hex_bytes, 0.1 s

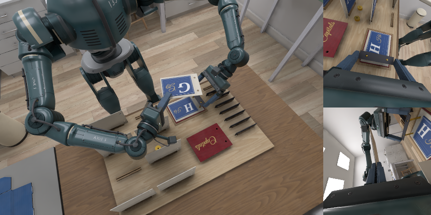R -18 512 338, 47 1 88, 0 100 0, 3. L 114 636 420, -64 71 -30, -42 1 91, 99. Base. Camera 700, -7 86 50, 100 8 0

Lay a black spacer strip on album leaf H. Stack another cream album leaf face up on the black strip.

800800800800800800FFF7EE801812800800800254800800800
